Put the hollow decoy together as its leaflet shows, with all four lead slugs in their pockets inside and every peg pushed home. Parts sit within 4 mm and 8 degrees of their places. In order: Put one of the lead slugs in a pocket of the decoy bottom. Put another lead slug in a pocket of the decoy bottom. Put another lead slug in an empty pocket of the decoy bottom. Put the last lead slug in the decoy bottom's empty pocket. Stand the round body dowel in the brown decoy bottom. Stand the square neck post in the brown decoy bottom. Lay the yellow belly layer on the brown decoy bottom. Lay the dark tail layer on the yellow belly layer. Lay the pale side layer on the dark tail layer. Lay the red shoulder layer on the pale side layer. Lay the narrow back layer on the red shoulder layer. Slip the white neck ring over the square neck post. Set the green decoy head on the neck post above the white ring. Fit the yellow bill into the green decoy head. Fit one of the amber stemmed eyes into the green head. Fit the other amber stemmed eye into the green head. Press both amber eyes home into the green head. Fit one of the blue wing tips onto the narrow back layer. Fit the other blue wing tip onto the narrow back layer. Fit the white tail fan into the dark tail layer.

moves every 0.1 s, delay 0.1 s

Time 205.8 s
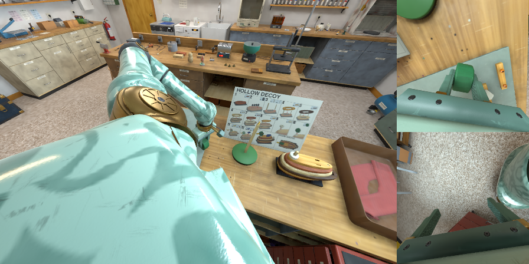C548 R526690148474589463476531592110e480602156 L510640350500600500424500435036e453541360 E569548

L538487459499492500500
L541486459500492500500e544517508
L547484462500491500500e553517505
L554482466500491500500e559515502
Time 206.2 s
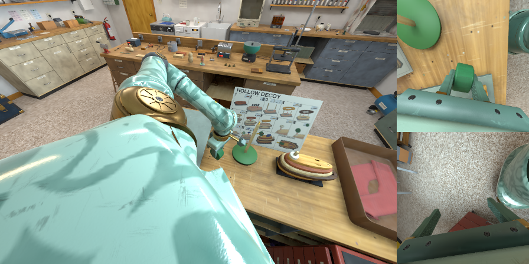C548 R526690148474589463476531592110e480602156 L524635334500600500431500428036e468548363 E569548

L558482471500490500500
L562481478500490499500
L565481486500490499500
L566482494500490500500
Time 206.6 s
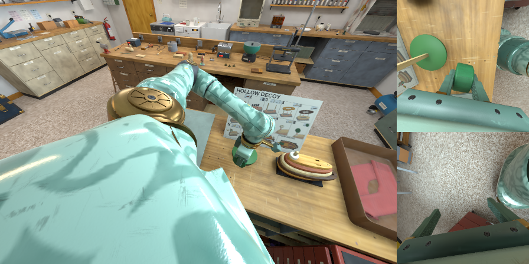C548 R526690148474589463476531592110e480602156 L550627320500600500443500418036e494554362 E569548

L565483501500490500500
L564483507500491499500
L561484513500491499500
L558486517500492499500
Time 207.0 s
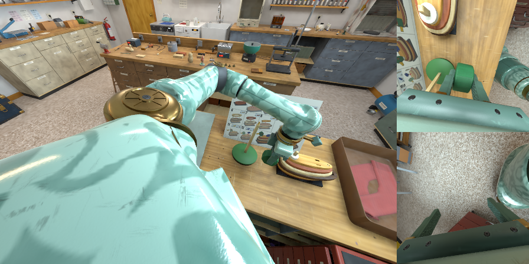C548 R526690148474589463476531592110e480602156 L578619319499600500455499411036e517552355 E569548

L553488518501493499500
L546491517501493499500
L535494513
L524498510501498499500
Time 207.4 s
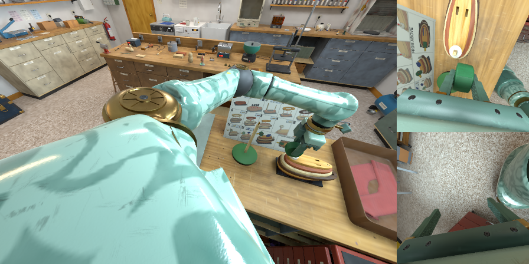C548 R526690148474589463476531592110e480602156 L601614326499600500466499406036e532551344 E569548

L515502508
L508504505
L504504503
hold
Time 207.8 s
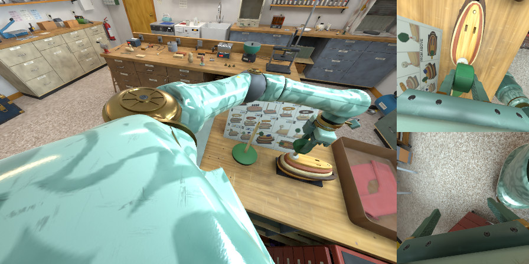C548 R526690148474589463476531592110e480602156 L609614329500600500467500406036e538551339 E569548

hold
hold
hold
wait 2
L499505501
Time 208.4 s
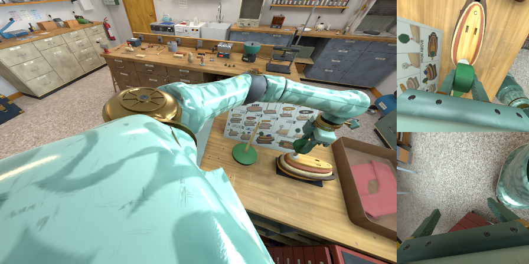C548 R526690148474589463476531592110e480602156 L609614329500600500467500406036e538551338 E569548

L499510501499501501500
L500509500
L500506500
L500503499
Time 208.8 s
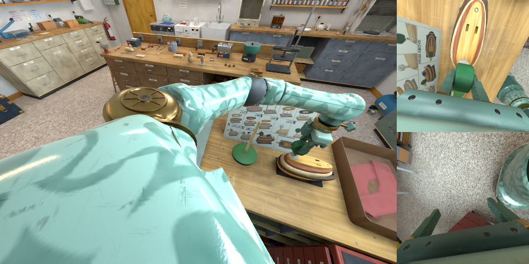C548 R526690148474589463476531592110e480602156 L609618329499600499466499406036e538553337 E569548

hold
hold
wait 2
L499507500
L499515500501499500500
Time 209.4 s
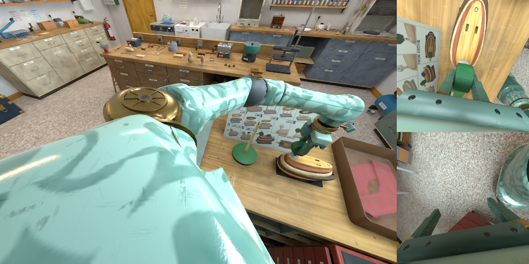C548 R526690148474589463476531592110e480602156 L609618329499600500466499406036e539554337 E569548

L500514500
L500508500500499500500
hold
L499501500
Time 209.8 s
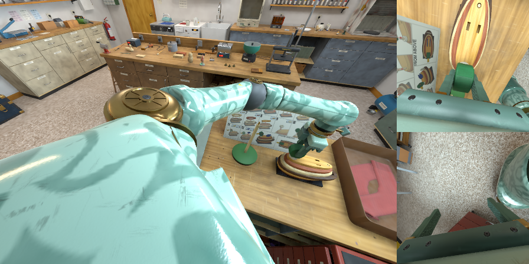C548 R526690148474589463476531592110e480602156 L609623329499600500468500405036e539556336 E569548

hold
hold
L500500500500500500500
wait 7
L500500500500500500510
hold
hold
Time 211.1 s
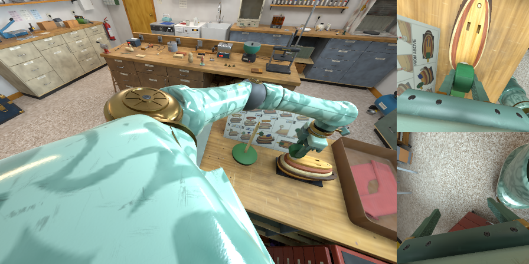C548 R526690148474589463476531592110e480602156 L610623329499600500468500405044e539556336 E569548

hold
L500498500
L499492500
L499482500
L499465500
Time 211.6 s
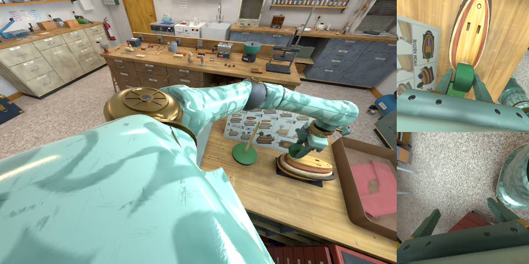C548 R526690148474589463476531592110e480602156 L609622329499600500468500405046e539556336 E569548

L500450500500500500486
L497440501
L492436504500500501500
L481436509500501502500
